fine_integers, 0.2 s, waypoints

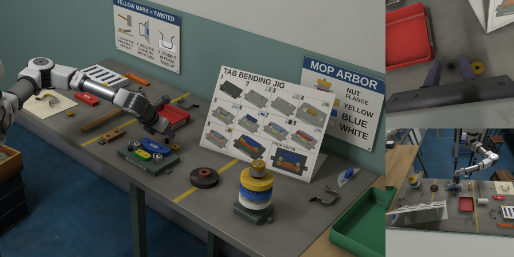R 831 -148 842, 64 0 -77, 0 -100 0, 38. Base. Camera -287 -1276 1816, 64 57 -52, 68 -74 2
83070,-14837,84169,29486,1,10697,3773,0,0,0

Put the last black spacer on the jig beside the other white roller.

82980,-14793,83669,29482,1,10703,3773,2,1,1
